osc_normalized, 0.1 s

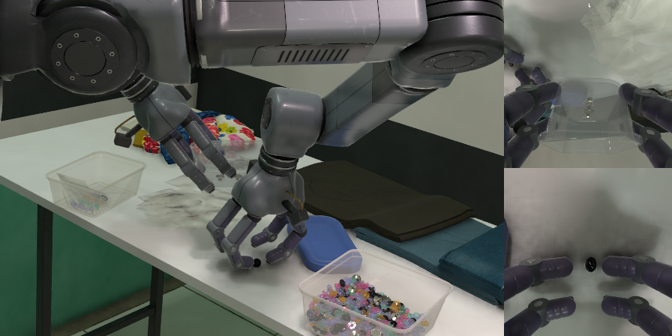R 472 -465 5, 18 11 -98, -50 86 0, 26, tips 22 -23 156, 22 23 156, -22 22 156, -22 -22 156. L 584 -399 114, 10 -67 -73, 99 14 0, 60, tips 23 41 175, 22 -38 175, -22 -44 175, -22 47 175. Camera -743 -306 626, 93 -11 -36, -8 -99 10

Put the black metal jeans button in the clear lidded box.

[0.001, -0.001, -0.005, 0.000, 0.000, 0.000, 0.66, 0.000, 0.000, 0.000, 0.000, 0.000, 0.000, 0.000, 0.000, 0.000, 0.000, 0.000, 0.000, 0.000, 0.000, 0.000, 0.000, 0.000, 0.000, 0.40, 0.000, 0.000, 0.000, 0.000, 0.000, 0.000, 0.000, 0.000, 0.000, 0.000, 0.000, 0.000]
